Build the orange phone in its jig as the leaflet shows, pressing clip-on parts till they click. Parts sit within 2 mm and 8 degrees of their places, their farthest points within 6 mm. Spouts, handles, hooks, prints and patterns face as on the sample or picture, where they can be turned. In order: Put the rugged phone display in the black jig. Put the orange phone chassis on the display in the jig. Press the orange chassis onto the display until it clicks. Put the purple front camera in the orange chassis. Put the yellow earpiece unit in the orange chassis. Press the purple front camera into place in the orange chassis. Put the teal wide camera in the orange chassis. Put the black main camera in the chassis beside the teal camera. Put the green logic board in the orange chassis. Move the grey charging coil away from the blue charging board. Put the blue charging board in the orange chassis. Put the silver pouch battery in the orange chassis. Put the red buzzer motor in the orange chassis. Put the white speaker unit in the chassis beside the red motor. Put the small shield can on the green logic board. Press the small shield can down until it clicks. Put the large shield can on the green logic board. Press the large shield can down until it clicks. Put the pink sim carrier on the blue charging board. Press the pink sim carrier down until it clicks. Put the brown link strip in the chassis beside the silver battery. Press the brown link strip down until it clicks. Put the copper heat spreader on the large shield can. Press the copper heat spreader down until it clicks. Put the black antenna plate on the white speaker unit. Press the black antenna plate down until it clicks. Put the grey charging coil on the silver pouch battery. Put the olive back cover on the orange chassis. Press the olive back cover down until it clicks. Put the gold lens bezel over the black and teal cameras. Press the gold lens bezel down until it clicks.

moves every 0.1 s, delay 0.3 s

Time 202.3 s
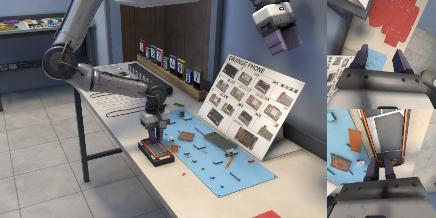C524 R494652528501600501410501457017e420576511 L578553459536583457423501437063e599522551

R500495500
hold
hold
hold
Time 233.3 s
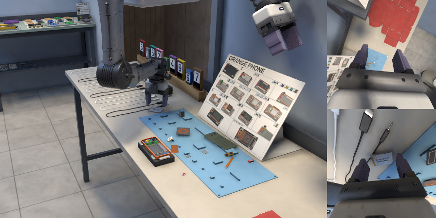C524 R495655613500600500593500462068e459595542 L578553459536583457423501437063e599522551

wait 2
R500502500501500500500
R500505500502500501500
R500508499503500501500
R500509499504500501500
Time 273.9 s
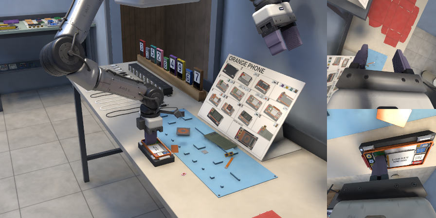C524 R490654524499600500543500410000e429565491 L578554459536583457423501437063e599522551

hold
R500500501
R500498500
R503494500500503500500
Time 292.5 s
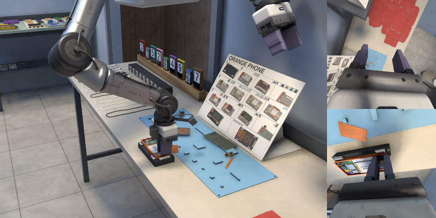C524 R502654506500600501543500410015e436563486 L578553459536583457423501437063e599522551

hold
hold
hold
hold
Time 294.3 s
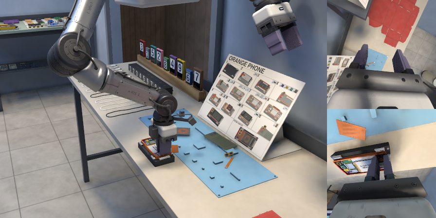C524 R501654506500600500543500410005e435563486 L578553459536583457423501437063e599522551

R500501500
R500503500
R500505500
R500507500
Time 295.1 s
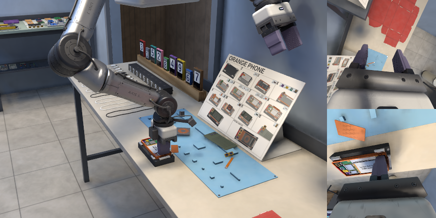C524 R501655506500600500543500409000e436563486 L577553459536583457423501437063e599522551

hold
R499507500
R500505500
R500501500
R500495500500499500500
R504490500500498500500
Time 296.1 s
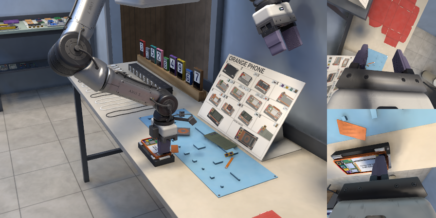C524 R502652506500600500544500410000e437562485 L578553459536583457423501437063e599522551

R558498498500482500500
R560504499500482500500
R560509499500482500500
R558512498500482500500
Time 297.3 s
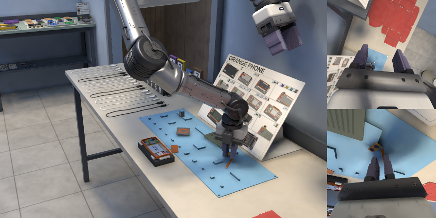C524 R558656502500600500587500451015e489567492 L578553459536583457423501437063e599522551

hold
hold
R499502499
R499505499
R499507498
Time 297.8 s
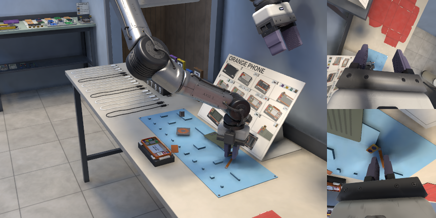C524 R559656502500600500587500451015e489568492 L578553459536583457423501437063e599522551

R499508497
R499508498
R500508499
R500506500
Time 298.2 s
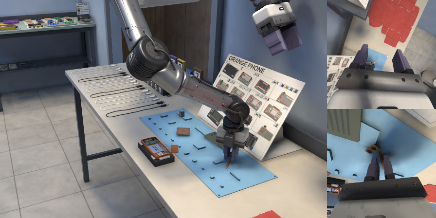C524 R558659501500600500587500451015e490568494 L578553459536583457423501437063e599522551

R500504500
hold
R500501500
R500500500500499500492
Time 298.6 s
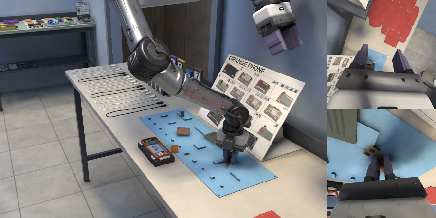C524 R558661501500600500587500451015e491569495 L578553459536583457423501437063e599522551

hold
hold
hold
hold
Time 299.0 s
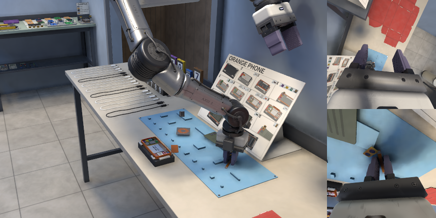C524 R558661501500600500587500451015e491569495 L578553459536583457423501437063e599522551

hold
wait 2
R500498500e502497497
R500495500
R501489499
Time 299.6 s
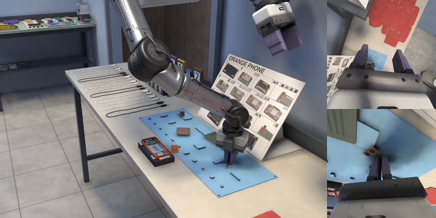C524 R558661501500600500587500451007e491569495 L578553459536583457423501437063e599522551

R499484500
R495480501500498500500
R488480503500495500500
R473483507500488500500
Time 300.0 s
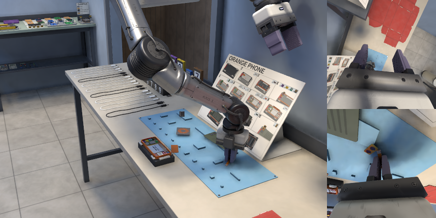C524 R558657501500600500587500451007e490567492 L578553459536583457423501437063e599522551

R457486511500480500500
R445491514500475500500
R439496516500472501500
R438499517500472501500e461488484
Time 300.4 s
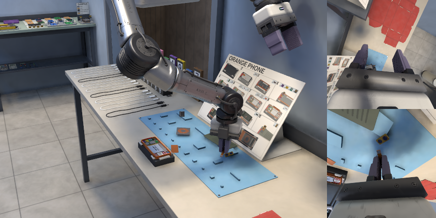C524 R544649505500600500596500472007e479563484 L578553459536583457423501437063e599522551

R438500517501472500500
R441501515501472500500
R445501515500474501500
R455502513500479501500
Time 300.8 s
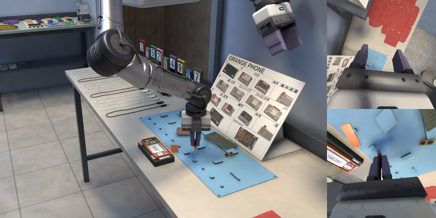C524 R518648513500600500599500513007e461559478 L578553459536583457423501437063e599522551

R465504509500484500500
R479506505500491500500
R490507503500496500500
R498507500
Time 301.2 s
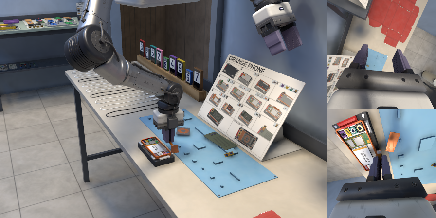C524 R502649518500600500592500539007e449556477 L578553459536583457423501437063e599522551

R500506499
R500504500
R500502501
R500501500
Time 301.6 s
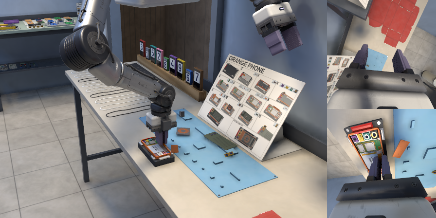C524 R499652518500600500591500542007e448557477 L578553459536583457423501437063e599522551

hold
hold
hold
R500501500
R500502500
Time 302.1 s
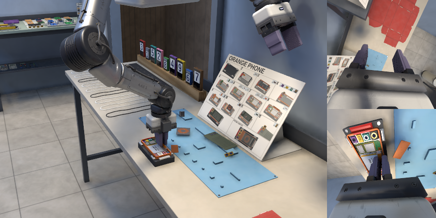C524 R499652518500600500591500542007e449557477 L578553459536583457423501437063e599522551

R500503500500499500500
R500503500
R500502500
hold
hold
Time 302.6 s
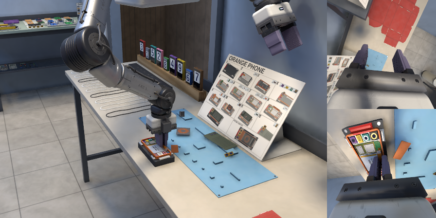C524 R499654518500600500590500543007e449557478 L578553459536583457423501437063e599522551

R501500500500500500504
hold
hold
hold
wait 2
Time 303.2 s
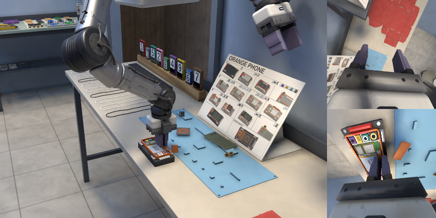C524 R500654518500600500590500543007e449557478 L578553459536583457423501437063e599522551

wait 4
R498500498
R498500495
R498500495
R499500496
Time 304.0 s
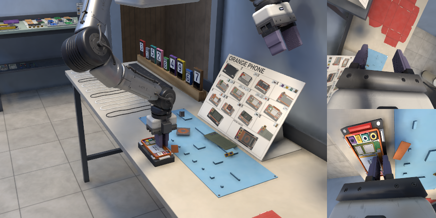C524 R499654518500600500590500543011e449557478 L578553459536583457423501437063e599522551

hold
hold
R500500500500500500489
hold
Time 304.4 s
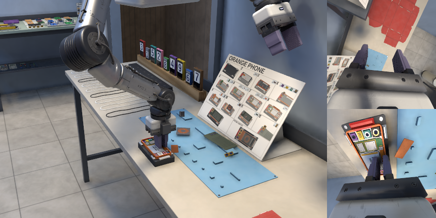C524 R499654516500600500590500543011e448557477 L578553459536583457423501437063e599522551

hold
hold
hold
R500501500
R500503500
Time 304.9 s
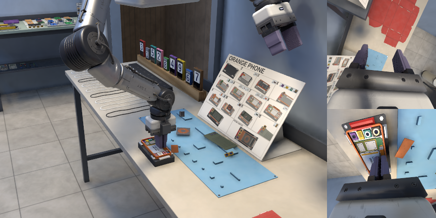C524 R499654516500600500590500543000e448557477 L578553459536583457423501437063e599522551

R500505500
R500507500
R499508500
R500509500
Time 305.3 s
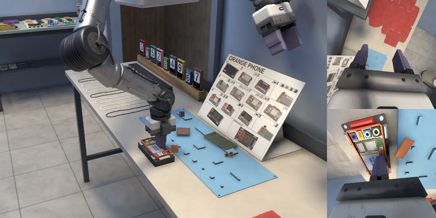C524 R499654516500600500590500543000e448557478 L578553459536583457423501437063e599522551

hold
hold
hold
R499511500
R499513500
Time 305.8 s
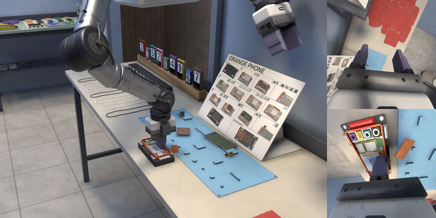C524 R499655516500600500590500543000e449557478 L577553459536583457423501437063e599522551

R499514500
R499516500
hold
R499515500
R499512500
R499507500
R501500501500500500510 L500500501
R501500502500500500505
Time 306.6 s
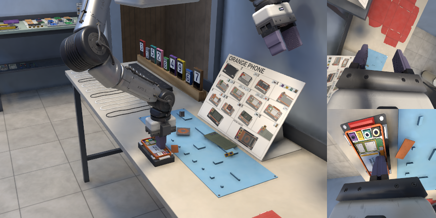C524 R499655516500600500590500543000e449557478 L578554459536583457423501437063e599522551

hold
hold
hold
hold
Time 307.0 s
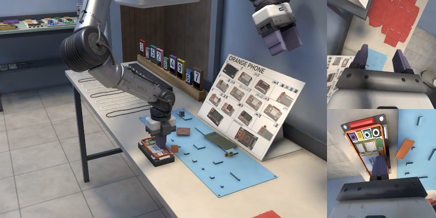C524 R499654517499600500590501543003e449557477 L578554459536583457423501437063e599522551

R498498499
R497494498
R497490498
R498487499
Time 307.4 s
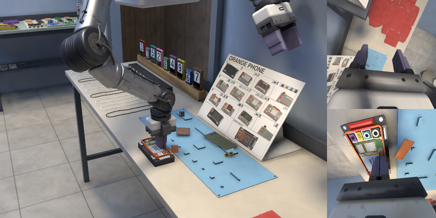C524 R499654517500600500590500543000e448557478 L578553459536583457423501437063e599522551

R499490500
R500494500
hold
hold
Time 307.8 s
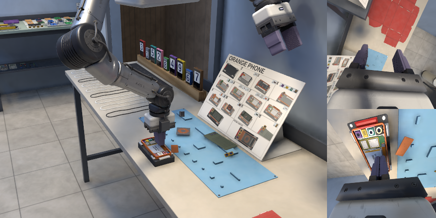C524 R498650516500600500590500543000e446554476 L577553459536583457423501437063e599522551

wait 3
R503498501500503500500
R508496503500508500529
R518500506500517500500
R525506509500524500500
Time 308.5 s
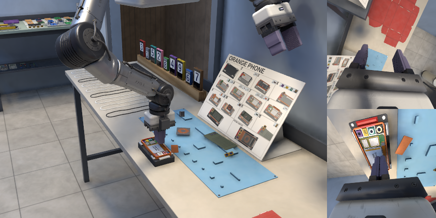C524 R498649516500600500591500542000e446554476 L577554459536583457423501437063e599522551

R526511510500525499500
R522512509500522499500
R514510505500515500500
R508506503500508500500
